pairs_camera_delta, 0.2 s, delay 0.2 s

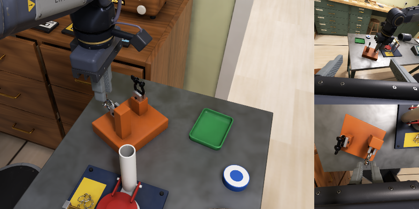R -107 -27 625, -2 70 72, -30 68 -67, 18. L -251 -353 665, 68 73 -8, -57 45 -69, 110. Camera 555, 3 -69 -72

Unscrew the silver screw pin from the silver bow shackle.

R: position x=+0 y=+0 z=+0 rotation rx=+0.1 ry=-1.5 rz=-1.5 grip=-18 | L: position x=+0 y=+0 z=+0 rotation rx=+0.0 ry=+0.0 rz=+0.0
